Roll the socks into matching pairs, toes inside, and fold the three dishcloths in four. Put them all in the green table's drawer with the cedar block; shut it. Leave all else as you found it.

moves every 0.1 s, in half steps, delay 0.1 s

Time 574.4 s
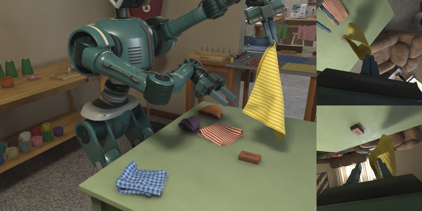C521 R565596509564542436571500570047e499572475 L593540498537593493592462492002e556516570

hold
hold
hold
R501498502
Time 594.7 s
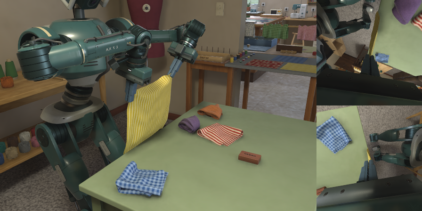C521 R477587487479597513419475553002e426541439 L514580541452580463580522444002e531554633

R545534470501500502500 L545534470
R545542470 L545544470501498502500
R545550470503500501500 L543550471501498502500e508512468
R543552471 L542552472501500502500
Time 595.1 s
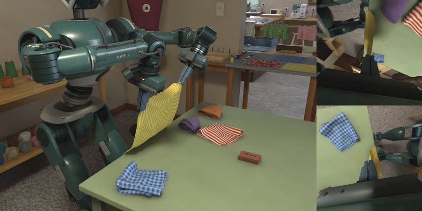C521 R487595481478597514419474553002e431545441 L523587534451579464580524444002e533557626

R543552471501500502500 L543552471501500502500
R542550472 L542550472
R545548470 L545550473
R547548469499500498500 L545548470
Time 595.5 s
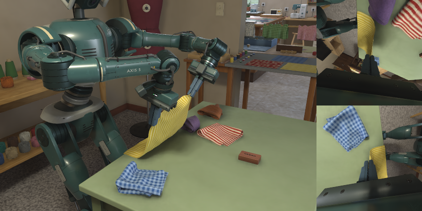C521 R495606475477596515419472552002e437551445 L532598529450579464579525444002e534561618

R548546468498500497500 L547548469499500498500
R548550468 L548548468498500497500
R547546469498502497500 L547546469
R542542472498500497500e532512527 L542542472
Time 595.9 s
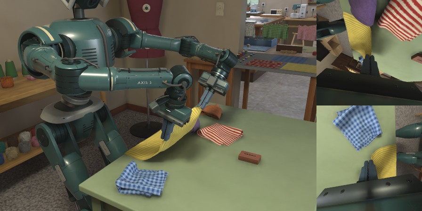C521 R506616469478596515419473552002e444556450 L542608522450579464579524444002e535564607

R532528479498500497500 L530530480499498496500
R522518486498500497500 L520520487
R510508493 L510508493
hold
